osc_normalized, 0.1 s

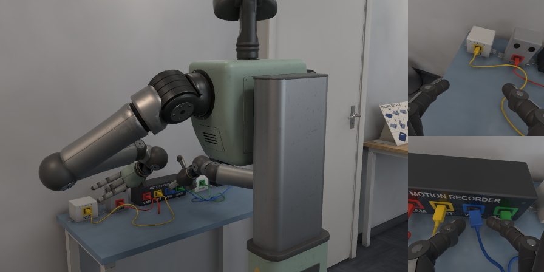R 657 -131 851, 81 3 -58, 12 -99 11, 26, tips 0 -23 145, 23 98 133, 0 21 146, -23 100 131. L 498 204 957, 78 22 -58, 26 -97 -2, 71, tips 0 45 145, 23 -102 129, 0 -43 147, -23 -103 129. Base. Camera -818 795 1423, 79 -58 -20, -59 -80 -1

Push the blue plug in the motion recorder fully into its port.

[0.001, -0.001, -0.016, 0.000, 0.000, 0.000, 0.58, 0.000, 0.000, 0.000, 0.000, 0.000, 0.000, 0.000, 0.000, 0.000, 0.000, 0.000, 0.000, 0.000, 0.000, 0.000, 0.000, 0.000, 0.000, -0.12, 0.000, 0.000, 0.000, 0.000, 0.000, 0.000, 0.000, 0.000, 0.000, 0.000, 0.000, 0.000, 0.000, 0.000, 0.000]
